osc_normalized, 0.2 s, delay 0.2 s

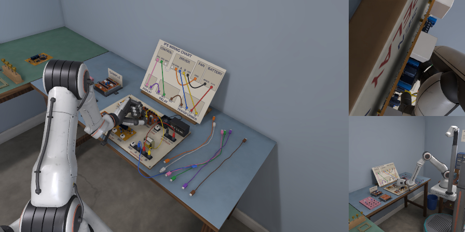R 681 264 869, 77 -58 -27, 60 80 0, 0, tips 24 51 155, 26 80 157, 10 64 89, -14 62 79, -31 59 72. Base. Camera -9 -363 1719, 62 42 -66, 63 -77 11

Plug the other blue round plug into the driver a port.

[-0.057, 0.042, 0.104, 0.000, 0.000, 0.000, 0.90, 0.000, 0.000, 0.000, 0.002, -0.017, 0.004, -0.006, -0.003, 0.030, 0.001, -0.014, 0.029, 0.004, -0.012, 0.019, 0.000, 0.000, 0.000]
